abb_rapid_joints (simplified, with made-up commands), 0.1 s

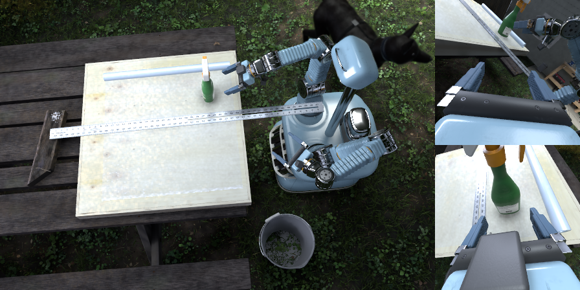R joints -105 20 -78 76 -24 57 30, 510 -59 897, 84 1 -54, 1 -100 0, 94. L joints 17 -37 -7 117 58 78 117, 301 234 841, 61 -78 -15, -69 -61 38, 94. Torso joints 99. Camera 550 877 2429, 1 -39 -92, -100 8 -5
T_ROB_R: MoveAbsJ [-104.8,20.2,-78.2,76.3,-24.0,56.6,29.6], v10, fine, tool0;
T_ROB_R: g_MoveTo 94.0;
T_ROB_L: MoveAbsJ [16.8,-37.4,-7.4,116.9,57.8,78.0,116.6], v10, fine, tool0;
T_ROB_L: g_MoveTo 94.0;
Set_torso [98.8];

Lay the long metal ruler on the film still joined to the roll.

T_ROB_R: MoveAbsJ [-104.4,21.1,-79.5,78.5,-26.6,48.5,31.6], v150, fine, tool0;
